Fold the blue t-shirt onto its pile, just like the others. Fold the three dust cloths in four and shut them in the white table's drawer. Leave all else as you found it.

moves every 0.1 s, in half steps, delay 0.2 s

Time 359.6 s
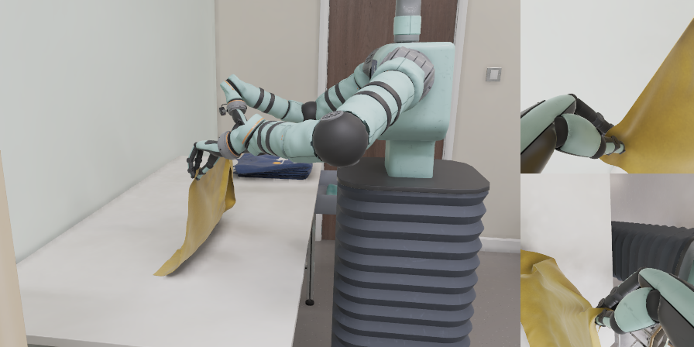C515 R480575622456566439587548490000t511536604i518539604m503539606e545555667 L462574532455588516574547453000t515469606i518457606m503463604e535536449

R537534487501500490500e518526495 L539536487498504498500
R537536489501498490500 L537538487498504498500
R537536489501498490500 L537538487500504498500
R535536489501500490500 L535538489500504498500
R535536489501500488500 L535540489498504498500
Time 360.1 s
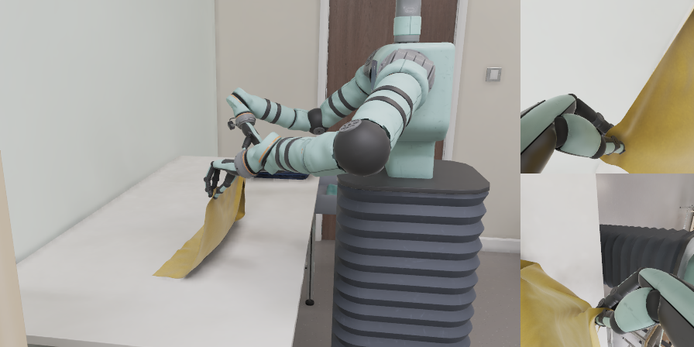C515 R490586618465571439592539492000t510536604i518539604m503539606e550562667 L473585528457589516574544449000t515469606i518458606m503463604e543539446

R535536489501498490500m502485490 L537540489498504498500
R535536491501498490500 L537538489500506498500e526508494
R537536491501500490500 L537538489500506498500
R535538489501500490500 L535540489498504498500
R533538490503500490500 L535542491498504498500
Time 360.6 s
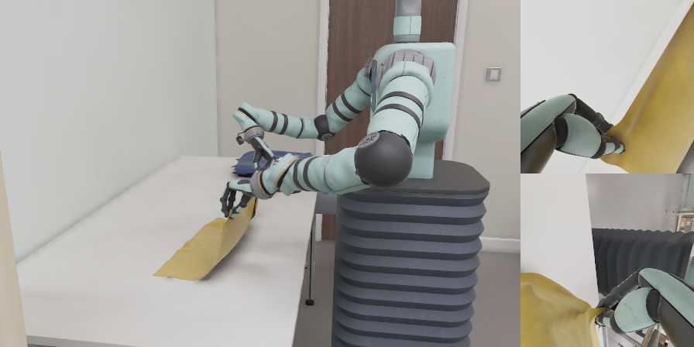C515 R500596615472574439595530493000t510537604i518539604m503539606e556567666 L482596525460590517572543446000t515469606i518458606m503463604e551543444

R533538492503500490500 L533542492498508496500
R532540494503502490500e519522487 L531542492498512496500
R530540494505504488500e519522485 L531542492498514496500
R530540494507504487500 L531542492498514496500
R530540494505504490500 L530542494498514498500
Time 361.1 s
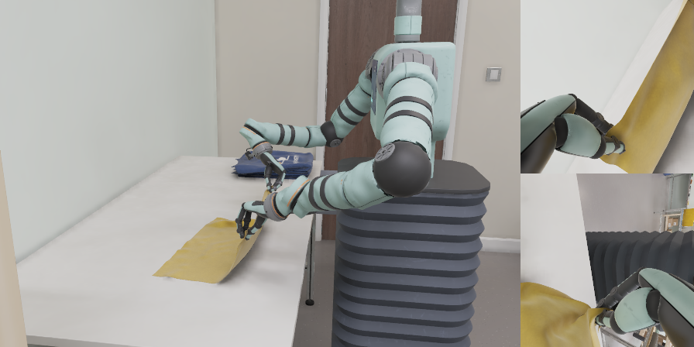C515 R509608613479578441598521493000t510537604i518539604m503539606e562572663 L492609523463591518569540440000t515469606i518458606m503463604e559548443

R530540494505504490500 L530544494496514498500
R530540494505504490500 L531544492496512496500
R530540494505504490500 L529542492498512496500
R530540494505504490500 L528540494498514498500
R526536496505502490500 L528538494498512496500
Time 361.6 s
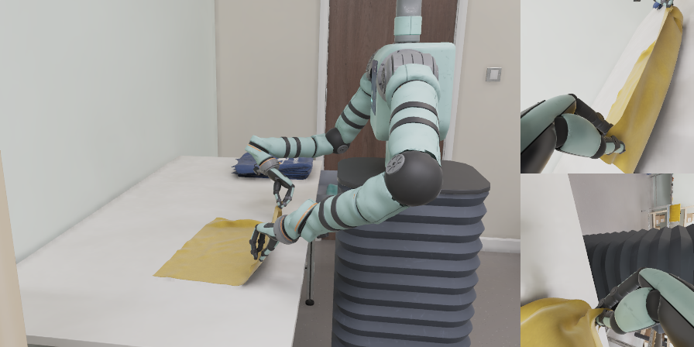C515 R517620611486583446599511490000t510537604i518539604m503539606e567577659 L500622521468593520562536430000t515469606i518457606m503463604e564552444

R522530498505502492500 L524532494498510496500
R518522497504502494500 L518524497498508498500
R514514499502502496500 L514514497498506500500
R508508499502502498500e507506489 L508508497
L504502500
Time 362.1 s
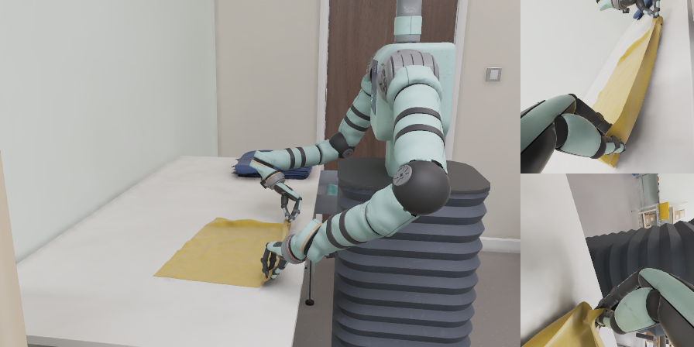C515 R523630609492586450599503488000t510537604i518539604m503539606e570580656 L506632519473594522555534424000t515469606i518457606m503463604e567556446

R502498502
hold
hold
R504494502t508533479i497480487m501489492 L502494500500500498500t503460476i496525485m501507494
R508492503t504510495i499500499m500507499 L504492500t500484493i499505497m500489501
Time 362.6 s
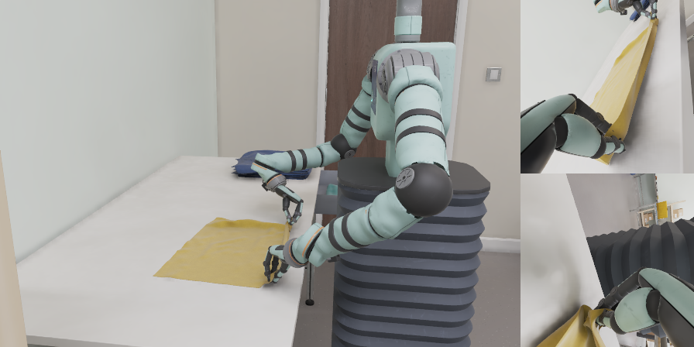C515 R524632609492587451599502487000t510537604i518539604m503539606e571581654 L507634519473594522554534423000t515469606i518457606m503463604e568557446

R510492503t502479502i501526503m499529502 L506492500t498517500i500478501m500471503
R510492501500502498500t503466502i501534501m500533500 L506492498t498530499i500470500m500470502
R510492501t504462500i499534499m501526498 L506490500498500500500t498533499i499472499m500472499
R510492501t501480499i499517498m501513497 L506490500t499518498i499484498m500485498
R510492501502500500500t500494499i499505499 L506492500m500493499
